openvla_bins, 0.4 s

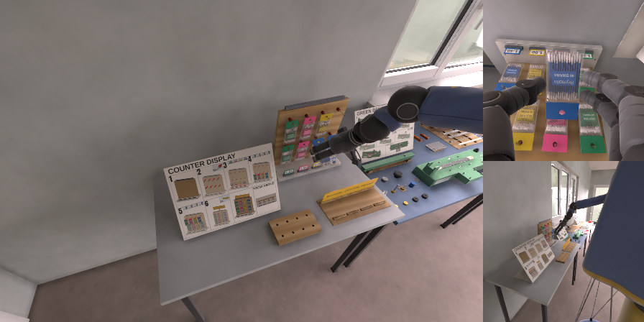R 332 -31 861, -17 24 96, -95 23 -23, 51, tips 0 -37 176, 15 36 178, -15 37 178. Base. Camera 1602, -1 -71 -70

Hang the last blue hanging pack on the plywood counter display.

203 92 153 141 125 130 60 128 128 128 128 128 128 128 128 128 128 128 128
